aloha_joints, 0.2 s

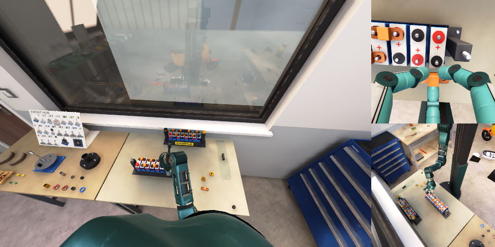R joints -46 5 113 28 -84 136, 315 309 1002, 9 7 -99, 6 -100 -6, 17, tips 0 -15 152, 14 8 152, -16 10 152. Torso joints 835. Base. Head 34 46. Camera 97 45 1731, 57 39 -72, 56 -83 0
[-0.795, 0.091, 1.980, 0.482, -1.465, 2.379, 0.12, 0.000, -0.015, 0.152, 0.014, 0.008, 0.152, -0.016, 0.010, 0.152, 0.835, 0.000, 0.000, 0.000, 0.599, 0.801]

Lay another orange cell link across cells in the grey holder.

[-0.886, 0.150, 1.917, 0.396, -1.394, 2.485, 0.02, 0.000, -0.009, 0.149, 0.005, 0.003, 0.147, -0.007, 0.004, 0.147, 0.835, 0.000, 0.000, 0.000, 0.599, 0.801]
